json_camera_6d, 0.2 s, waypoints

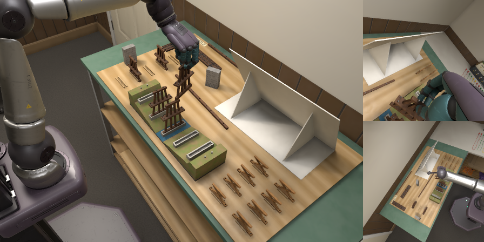R 10 -181 918, -4 67 74, 87 39 -30, 3, tips 15 40 124, 21 58 124, 4 57 122, -10 40 66, -21 39 60. Base. Camera 861, 0 -67 -74
{"arm": {"position": [0.010, -0.181, 0.918], "rotation": [0.493, -0.630, 0.601, 0.869, 0.390, -0.304], "gripper": 0.003, "thumb": [0.015, 0.040, 0.124], "index": [0.021, 0.058, 0.124], "middle": [0.004, 0.057, 0.122], "ring": [-0.010, 0.040, 0.066], "little": [-0.021, 0.039, 0.060]}, "base": [0.000, 0.000, 0.000]}

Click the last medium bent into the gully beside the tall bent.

{"arm": {"position": [0.018, -0.123, 0.891], "rotation": [0.643, -0.541, 0.542, 0.764, 0.502, -0.405], "gripper": 0.000, "thumb": [0.016, 0.053, 0.119], "index": [0.021, 0.053, 0.122], "middle": [0.004, 0.051, 0.120], "ring": [-0.010, 0.040, 0.066], "little": [-0.021, 0.039, 0.060]}, "base": [0.000, 0.000, 0.000]}
